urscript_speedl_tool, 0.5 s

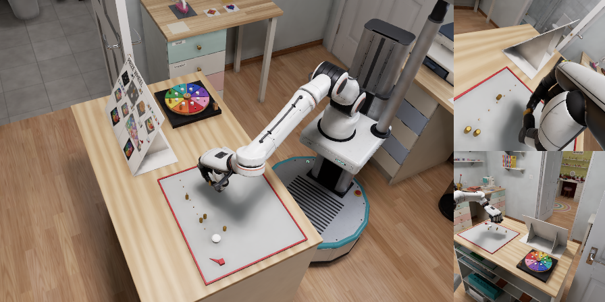R 0 1142 839, -4 100 4, -65 -6 76, 0, tips 24 51 153, 26 78 156, 9 64 89, -14 60 79, -31 60 73. Base. Camera 1267, 4 75 66, 100 -5 0

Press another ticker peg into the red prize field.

speedl(in_tool([-0.116, 0.203, -0.001, -0.01, -0.02, 0.42]), a=5)
rq_move(255)
set_thumb([0.000, 0.000, 0.000])
set_index([0.000, 0.000, 0.000])
set_middle([0.000, 0.000, 0.000])
set_ring([0.000, 0.000, 0.000])
set_little([0.000, 0.000, 0.000])
set_base([0.000, 0.000, 0.000])
